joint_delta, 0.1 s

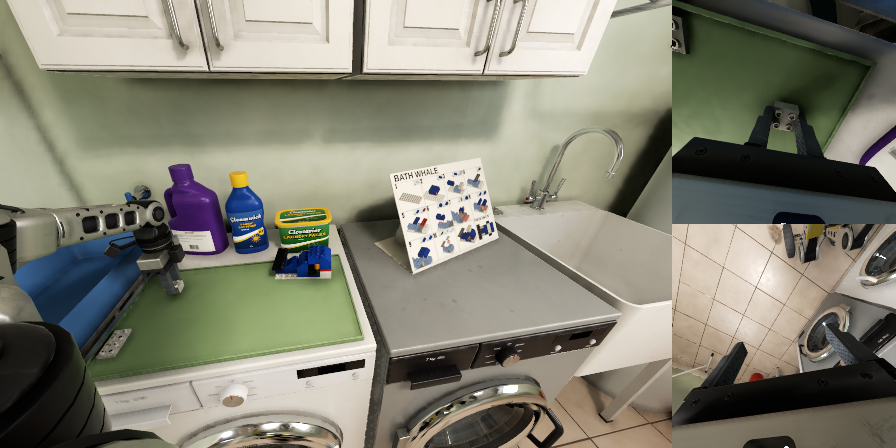R joints -10 107 31 134 -63 93 -129, 279 -292 1087, 0 0 -100, 0 100 0, 110. L joints 83 94 -105 62 102 -71 -78, 259 690 877, 0 0 -100, 68 73 -1, 31. Torso joints 427. Base. Head 36 29. Camera 114 53 1328, 71 52 -48, 59 -81 0

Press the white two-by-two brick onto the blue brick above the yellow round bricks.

L500500500500500500500470 B500500500 E500500
